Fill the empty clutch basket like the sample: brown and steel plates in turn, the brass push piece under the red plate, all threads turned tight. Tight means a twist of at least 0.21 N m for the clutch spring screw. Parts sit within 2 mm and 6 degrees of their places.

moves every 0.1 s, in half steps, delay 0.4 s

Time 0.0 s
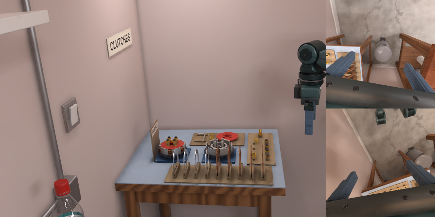C518 R673612600499600500461500408110e740576629 L599614521500600500461500408110e649579468

hold
R500498500 L500498500
R500490500e500490500 L500490500e500490500
R500480500e500480500 L500480500e500480500
R500472500e500470500 L500472500e500470500
R500466500e500464500 L500466500e500464500
R500456500e500460500 L500456500e500460500
R500448500e499456499 L500448500e501458504
R500450500e499456499 L500450500e501458504
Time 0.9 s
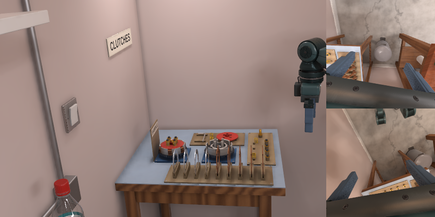C518 R673607601499600500461500408110e740572629 L599610521500600499461500408110e649575468

R500458500e500458500 L500458500e500458500
R500458500e500458500 L500458500e500458500
R500458500e500458500 L500458500e500458500
R500460500e500458500 L500460500e500458500
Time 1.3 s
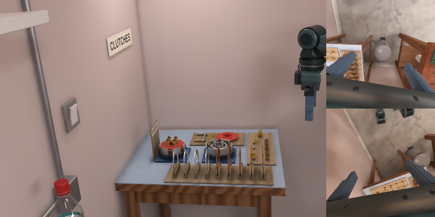C518 R673597601499600500461499408110e740563629 L599599521500600499461500408110e649566469

R500460500e500460500 L500460500e500460500
R500460500e500460500 L500460500e500460500
R500460500e500460500 L500460500e500460500
R500462500e500460500 L500462500e500460500
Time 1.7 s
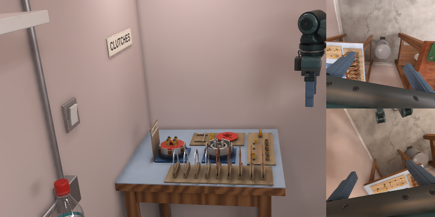C518 R673588600499600500461500408110e740553628 L599590521500600499461499408110e649556469

R500462500e500460500 L500462500e499460499
R500460500e500460500 L500460500e500460500
R500460500e500460500 L500460500e500460500
R500460500e500460500 L500460500e500460500
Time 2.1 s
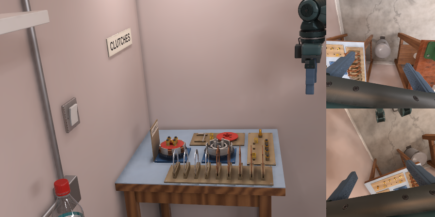C518 R673580600499600500461500408110e740545628 L599582521500600499461500408110e649548469

R500460500e500460500 L500460500e500460500
R500458500e500460500 L500460500e500460500
R500460500e500460500 L500460500e500460500
R500464500e500460500 L500462500e499460499
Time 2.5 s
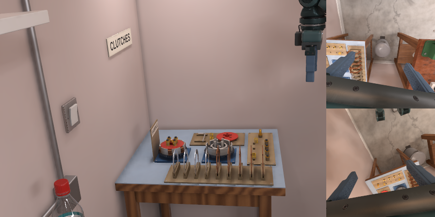C518 R673570600499600500461500408110e740536628 L599573521500600499461500408110e649539469

R500462500e501460501 L500462500e499460499
R500460500e500460500 L500462500e500460500
R500460500e500460500 L500458500e500460500
R500462500e500460500 L500460500e500460500
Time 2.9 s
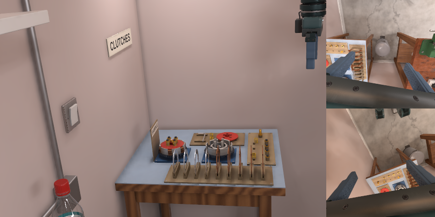C518 R673562600499600500461500408110e740527628 L599565521500600499461500408110e649530469

R500466500e500462503 L500466500e500460497
R500474500e501466504 L500476500e499464493
R500484500e500476503 L500484500e499476496
hold
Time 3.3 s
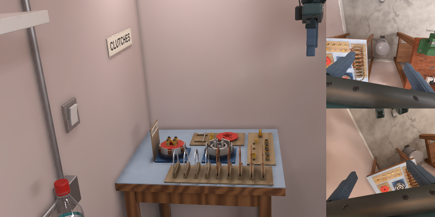C518 R673553600499600500461500408110e740518628 L599555521500600499461500408110e649521469

L500498500
R500498500
hold
hold
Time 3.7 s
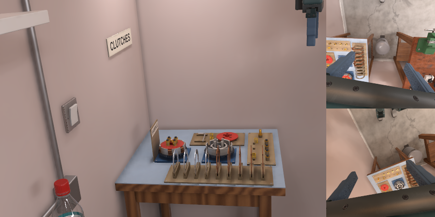C518 R673549600499600500461500408110e740513629 L599552521500600499461500408110e649516468

hold
B506499506
B515498515
B526497526
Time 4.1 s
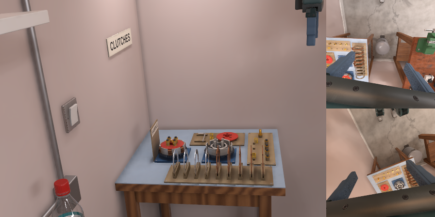C518 R673549600499600500461500408110e740513629 L599551521500600499461500408110e649516468

B537495537
B546494546
B553494553
B559494558
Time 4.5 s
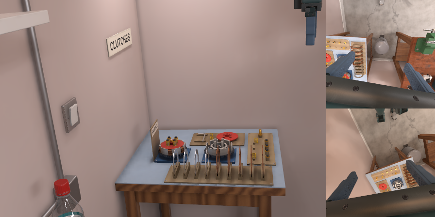C518 R665549600499600500465500406110e730513632 L594551518500600500465499406110e646516467

B563494563
B565494565
B566494566
B564494563
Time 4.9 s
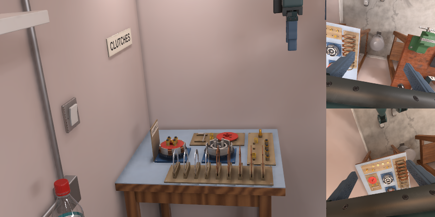C518 R628549598499600500482500402110e692513640 L573551504500600500482500402110e635516464

B561495561
B555495555
B547495548
B540495540
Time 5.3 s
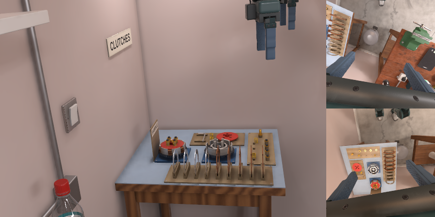C518 R593549589500600500500500400110e643513641 L555551486500600500500500400110e622516457

B530496530
B519498520
B508499509
hold
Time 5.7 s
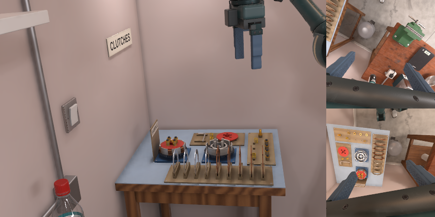C518 R565549576500600500515500401110e607513635 L543552469500600500515500401110e614516450

hold
hold
hold
hold
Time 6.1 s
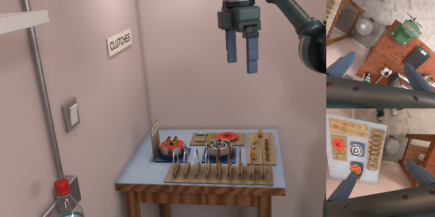C518 R559549572500600500518500402110e598513633 L541551465500600500519500402110e612516449

hold
hold
hold
hold
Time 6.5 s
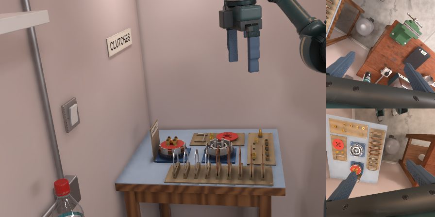C518 R559549572500600500518500402110e598513633 L541551465500600500518500402110e612516449

hold
R502502496497500500500
R502504487493502498500
R504508478487504495500
R507510466482504492500
R511510455478506490500e493506501
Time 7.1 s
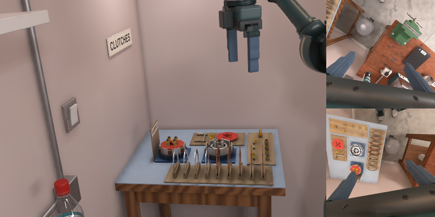C518 R559549572500600499518499402110e598513633 L541551465500600500519500402110e612516449

R513510445472510487500e491506502
R516508437468512483500e487512504
R518504430463516480500e484516506
R519498423459520475500e484520509
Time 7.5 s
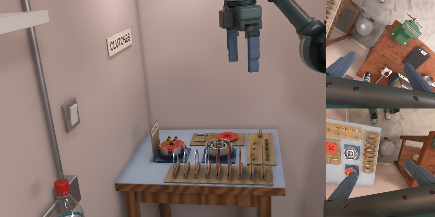C518 R560551565505599486515486402110e597515633 L541551465500600500519500402110e612516449

R521488419455524468500e483522508
R520476417452528462500e481524509
R514466417453532457500e480524510
R507456421451538449500e480526510
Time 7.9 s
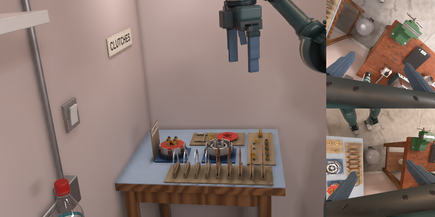C518 R563552552514592463502462407110e593518634 L541551465500600500519500402110e612516449

R495446426452542441500e481530512
R480440437452546435500e481532512
R463440447454548428500e482534513
R444442462457550423500
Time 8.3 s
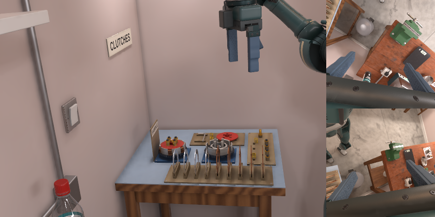C518 R567545532526562426462436433110e589523636 L541551465500600500518500402110e612516449

R428454477462552416500
R413470490465554410500
R401492504468554408500
R393518519472556404500
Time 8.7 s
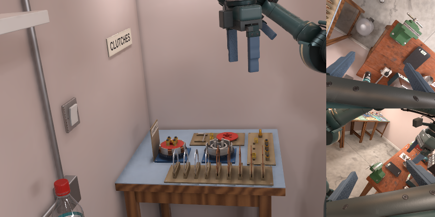C518 R559532520517520403415454475110e585530638 L541551465500600500519500402110e612516449

R394546532476554403500
R400572542479554403500
R413598550485554403500e492536512
R432620556489554402500e492538512
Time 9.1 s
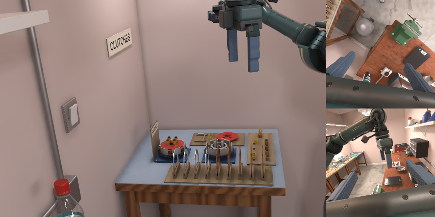C518 R541529520486496401402512514110e582538641 L541551465500600500519500402110e612516449

R447638564493554403500e494538511
R464650570497556408500e494538508
R475656577500558411500e493540507
R486652580503558417500e491540505
